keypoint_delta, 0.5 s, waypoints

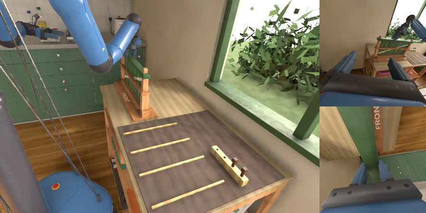R -157 322 1100, -16 91 39, -92 1 -40, 35. L -646 270 1278, 98 14 10, 11 0 -99, 94. Base. Camera 589, 4 52 86, 100 -7 0

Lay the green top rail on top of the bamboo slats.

R500505500512500504488500494 L500500500 B500500500
